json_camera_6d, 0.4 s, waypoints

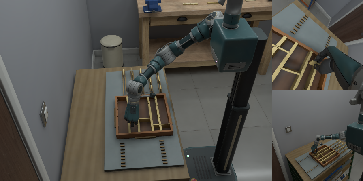R -11 179 1666, -5 53 85, -7 84 -53, 1, tips 15 38 124, 24 53 126, 6 54 125, -10 43 56, -22 42 51. Base. Camera 2147, -2 -75 -66
{"arm": {"position": [-0.011, 0.179, 1.666], "rotation": [0.996, 0.087, 0.009, -0.069, 0.843, -0.533], "gripper": 0.001, "thumb": [0.015, 0.038, 0.124], "index": [0.024, 0.053, 0.126], "middle": [0.006, 0.054, 0.125], "ring": [-0.010, 0.043, 0.056], "little": [-0.022, 0.042, 0.051]}, "base": [0.000, 0.000, 0.000]}

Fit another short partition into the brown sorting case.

{"arm": {"position": [-0.011, 0.182, 1.668], "rotation": [0.991, 0.124, -0.047, -0.128, 0.809, -0.574], "gripper": 0.000, "thumb": [0.017, 0.054, 0.118], "index": [0.022, 0.044, 0.123], "middle": [0.005, 0.047, 0.122], "ring": [-0.010, 0.044, 0.055], "little": [-0.022, 0.042, 0.051]}, "base": [0.000, 0.000, 0.000]}
